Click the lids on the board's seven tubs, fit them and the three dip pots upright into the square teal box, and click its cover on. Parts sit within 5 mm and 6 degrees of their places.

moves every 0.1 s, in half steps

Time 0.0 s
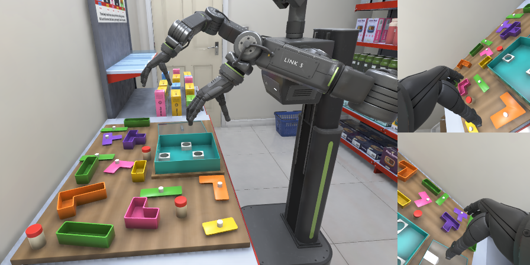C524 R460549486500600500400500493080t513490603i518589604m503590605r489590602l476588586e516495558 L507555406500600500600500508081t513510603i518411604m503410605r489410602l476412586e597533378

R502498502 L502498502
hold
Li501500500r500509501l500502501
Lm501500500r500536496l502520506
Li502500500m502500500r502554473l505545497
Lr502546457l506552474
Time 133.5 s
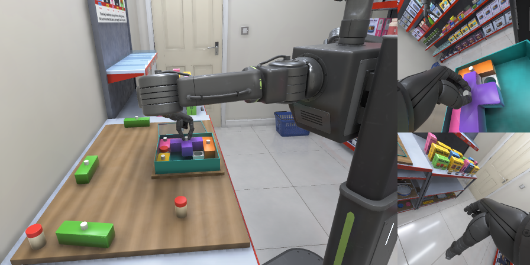C524 R630558548500600500450500587080t513490603i518589604m503590605r489590602l476588586e710530499 L487596466506600497416503446007t513472604i521453605m505452605r492464547l482465543e480534389

L502514498
L502514500
L500512500
L500512500
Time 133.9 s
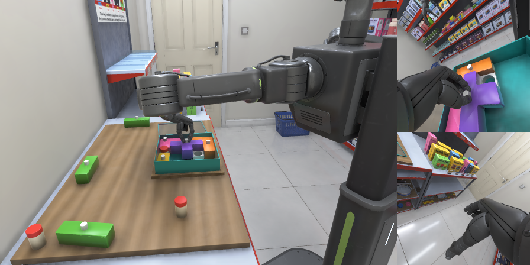C524 R630558548500600500450500587080t513490603i518589604m503590605r489590602l476588586e710530499 L487599467506600497416503446007t512472604i521453605m505452605r492464547l482465543e479534389

L500512498
L502512498
L502508498
hold
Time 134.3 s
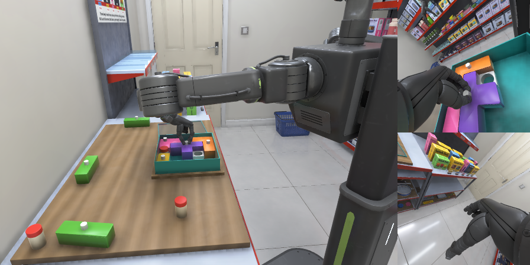C524 R630558548500600500450500587080t513490603i518589604m503590605r489590602l476588586e710530499 L487601467506600497416503446007t512472604i521453605m505452605r492464547l482465543e479535390

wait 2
Lt501492498i499505499m500503499
Lt501500500i500501500m500501500
Lt500501500i500499500m500499500
Lt500502500i500498500m500498500
Lt500502500i500498500m500497500
Lt500502500i500497500m500497500
Lt500504500i499494500m500495500r500501503l500500502
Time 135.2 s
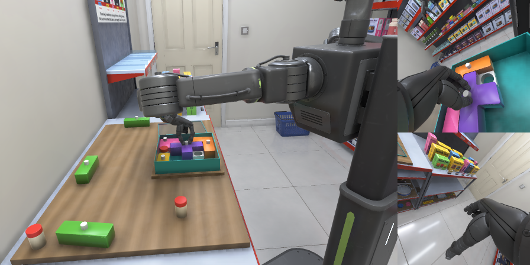C524 R630558548500600500450500587080t513490603i518589604m503590605r489590602l476588586e710530499 L487601467506600497416503446013t512475605i521451606m505449605r492464547l482465543e479535390

Lt500503500l500501503
Lm501497500r500502506l501502505
Lr500500504
L502492498l500500503
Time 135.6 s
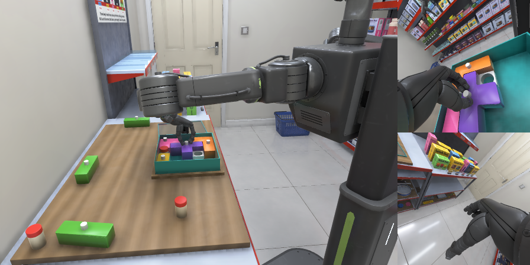C524 R630558548500600500450500587080t513490603i518589604m503590605r489590602l476588586e710530499 L487601467506600497416503446020t512477604i520445606m505445605r492465552l482467548e479535390

L502480498r500500502l500500501
L498468498500498500500t500502500i500497500m500498500l500500501
L491464496500494500500l500500501
L476462490500486502500m500498500r500500501
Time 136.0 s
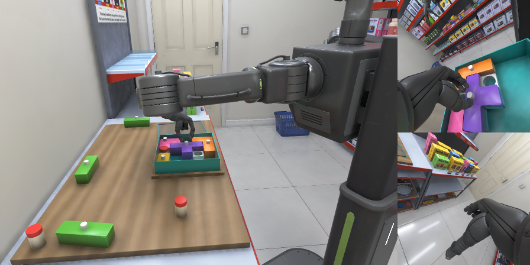C524 R630558548500600500450500587080t513490603i518589604m503590605r489590602l476588586e710530499 L486596466506600497417503445023t512479604i520443606m505443605r492465554l482467549e480534388

L454464480500472502500l500500501
L427470469500454502500r500501501
L403482459500440502500
L387492452500430502500
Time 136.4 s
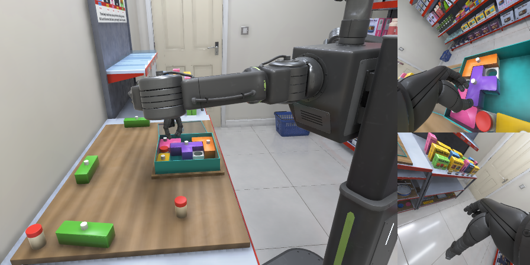C524 R630558548500600500450500587080t513490603i518589604m503590605r489590602l476588586e710530499 L474591461505600498434502425024t512479604i520442606m505443605r492466555l482467550e482533381

L379498449500424502500
L376498448501422504500
L376498448501422504500
L376498448499422504500
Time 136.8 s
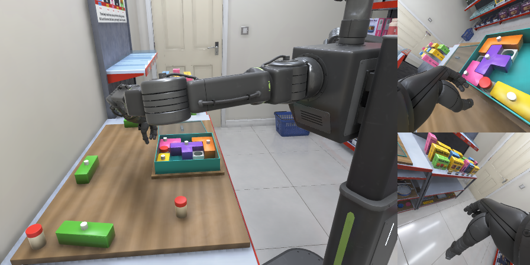C524 R630558548500600500450500587080t513490603i518589604m503590605r489590602l476588586e710530499 L453591453505600501474502404024t512479604i520442606m505443605r492466555l482467550e485532373

L374500448499422504500
L374500448499422504500
L374498448499422504500
L375498450497422505500
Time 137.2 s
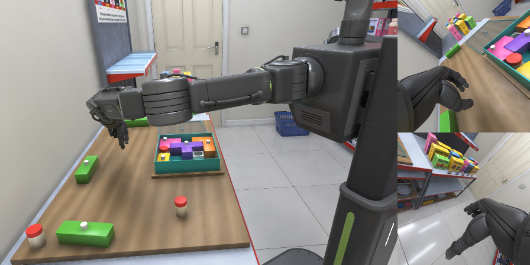C524 R630558548500600500450500587080t513490603i518589604m503590605r489590602l476588586e710530499 L431591444503600501519501402024t512479604i520442606m505443605r492466555l482467550e485532371

L375500450497420505500
L379504451497424505500
L390514456497430505500
L409522462497442505500
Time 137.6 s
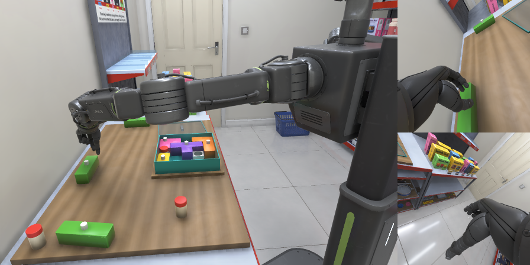C524 R630558548500600500450500587080t513490603i518589604m503590605r489590602l476588586e710530499 L411593436502600500558499418024t512479604i520442606m505443605r492466555l482467550e484533376

L434526474499458504500
Re500502500 L459522485499472504500e491502528
L480514492
hold
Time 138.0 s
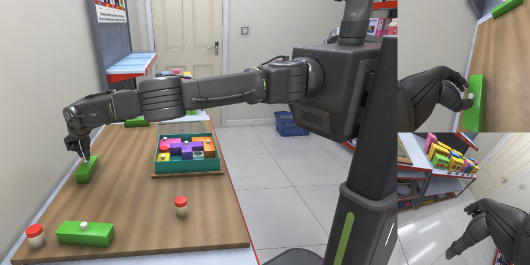C524 R630558548500600500450500587080t513490603i518589604m503590605r489590602l476588586e710530499 L404596433501600500570500429024t512479604i520442606m505443605r492466555l482467550e482534381

hold
hold
hold
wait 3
L504498501
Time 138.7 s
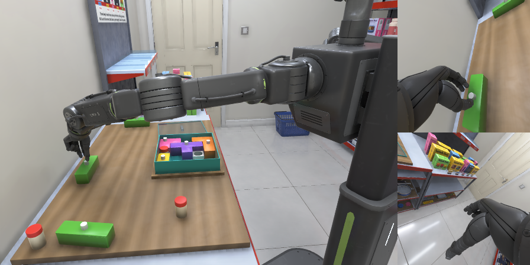C524 R630558548500600500450500587080t513490603i518589604m503590605r489590602l476588586e710530500 L404596433500600500570500429024t512479604i520442606m505443605r492466555l482467550e482534381

hold
hold
hold
L502508498
L502516498
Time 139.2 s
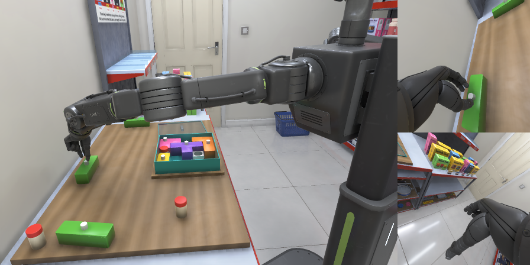C524 R630558548500600500450500587080t513490603i518589604m503590605r489590602l476588586e710530500 L404597434500600500570500429024t512479604i520442606m505443605r492466555l482467550e482534381

L502524498
L502524500t500497500i500505500m500503500
L502518500t500495500i500507500m500505500
Lt500495500i500507499m500505500
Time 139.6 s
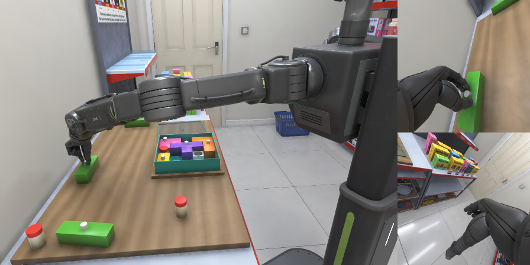C524 R630558548500600500450500587080t513490603i518589604m503590605r489590602l476588586e710530500 L404601434500600500570500429019t512477604i520446606m505445605r492466555l482467550e481535382

Lt500495500i500507499m500506500
Lt500496500i500507500m500506500
Lt500496500i500505500m500506500
Lt500499500i500501500m500502500
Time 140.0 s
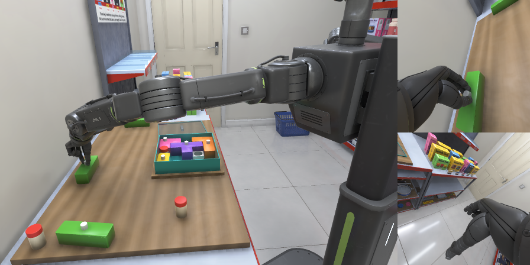C524 R630558548500600500450500587080t513490603i518589604m503590605r489590602l476588586e710530499 L404601434500600500570500429009t512473605i521452606m506450606r492466555l482467550e481535382

Lt501493498i499502498m500503498
Lt501487495i498505497m499505496r500500498l501500498
Lt502483494i498507497m499508496
L502496500t501485494r500500497
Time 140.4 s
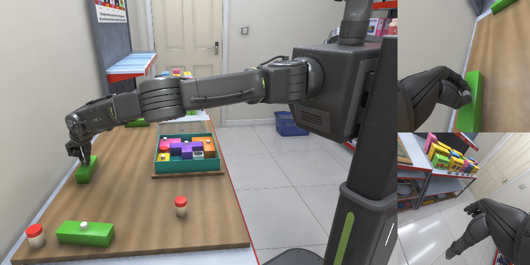C524 R630558548500600500450500587080t513490603i518589604m503590605r489590602l476588586e710530500 L404601433500600500570500429007t513471604i520453605m505451605r492466553l482467548e481535382

L502486500t501486495i499508497l501500498
L502470500r500500498
L502442500m500508496r500500498l500500498
L506418499500502500500
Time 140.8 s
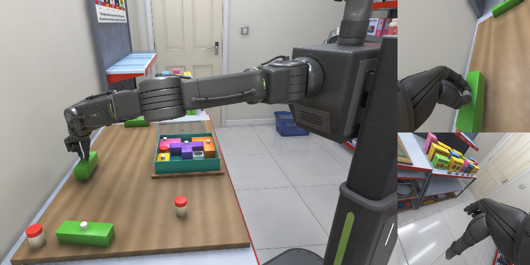C524 R630558548500600500450500587080t513490603i518589604m503590605r489590602l476588586e710530500 L404596434500600500570500429007t513471604i521453605m505451605r492467551l483467546e482534381

L518410501500508500500r500500498l500500498
L537416503500516500500
L566438506500530500500r500500498l500499498
L594462511500544500500
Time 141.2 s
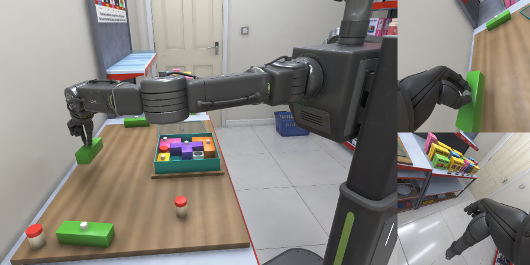C524 R630558548500600500450500587080t513490603i518589604m503590605r489590602l476588586e710530500 L411583435500600500562500421007t513471604i521453605m505451605r492467549l482466544e484532374

L617480515500556500500
L629492516502562498500r500499499l500499499e532508445
L637498517502564498500e531510449
L639498517502566498500e530512456
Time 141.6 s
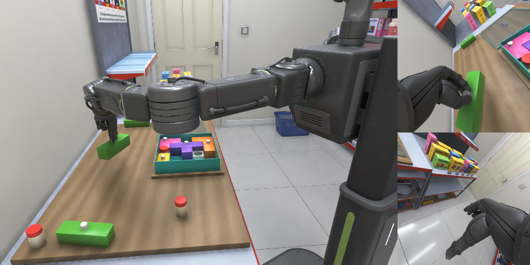C524 R630558548500600500450500587080t513490603i518589604m503590605r489590602l476588586e710531500 L432582438499600500532500405007t513471604i521453605m505451605r492466548l482465543e490533364

L642498518500566498500e526510463
L642498518499568496500r499499499e521510472
L640500519499568496500
L639500517501568496500
